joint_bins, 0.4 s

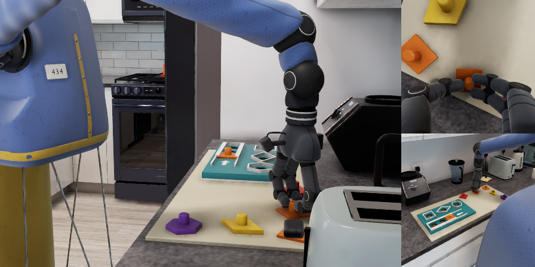R joints 111 23 -124 83 -66 25 14, 886 -152 22, -4 4 -100, -71 70 5, 11, tips 0 -18 158, 15 16 160, -15 14 159. Torso joints 655. Camera 1178 -1111 370, -46 87 -19, 88 47 0

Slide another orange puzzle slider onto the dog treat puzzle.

130 128 129 129 126 129 129 9 128 129 128 128 127 128 128 128 128 128
